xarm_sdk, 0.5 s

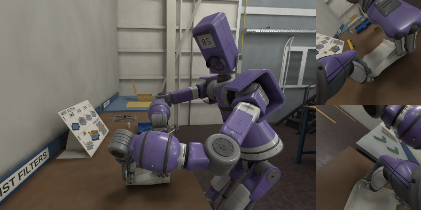R 404 201 59, 0 0 -100, 0 100 0, 0, tips 14 32 125, 21 46 124, 4 48 126, -13 48 122. L 544 215 59, 0 0 -100, 0 100 0, 2, tips 15 -35 126, 21 -51 126, 4 -54 125, -12 -47 121. Base. Camera 490 782 465, -9 -98 -19, -100 9 0
right.set_servo_cartesian([403.7, 201.4, 59.1, 179.9, 0.0, -179.8])
right.set_gripper_position(0)
right.move_thumb(14.3, 32.3, 124.6)
right.move_index(21.4, 46.4, 124.3)
right.move_middle(3.6, 48.0, 126.1)
right.move_ring(-13.1, 47.6, 122.1)
left.set_servo_cartesian([543.7, 214.6, 59.3, -179.8, 0.3, -179.8])
left.set_gripper_position(20)
left.move_thumb(15.2, -35.1, 125.8)
left.move_index(21.3, -51.0, 125.7)
left.move_middle(3.8, -53.7, 124.6)
left.move_ring(-12.5, -47.4, 121.2)
base.move(0.0, 0.0, 0.0)

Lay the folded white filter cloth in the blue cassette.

right.set_servo_cartesian([404.0, 187.9, 89.2, 179.9, -0.2, -179.8])
right.move_thumb(16.3, 46.6, 120.4)
right.move_index(20.5, 41.3, 122.1)
right.move_middle(4.3, 43.2, 123.6)
right.move_ring(-12.9, 46.9, 121.7)
left.set_servo_cartesian([544.7, 200.5, 89.6, -179.7, 0.2, -179.8])
left.set_gripper_position(0)
left.move_thumb(16.0, -53.4, 119.9)
left.move_index(20.2, -41.7, 122.0)
left.move_middle(4.0, -51.7, 123.8)
left.move_ring(-12.5, -48.2, 121.2)
base.move(-0.1, 0.0, 0.0)
